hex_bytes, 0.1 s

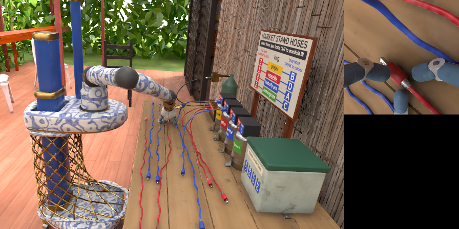R 25 596 1450, 5 79 61, -5 61 -79, 29, tips 0 -23 133, 20 10 133, -19 10 132. Base. Camera 606, 3 36 93, 100 -7 0

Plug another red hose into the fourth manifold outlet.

800800800800800800D048008268007D77EA7F781E7E1803800800800
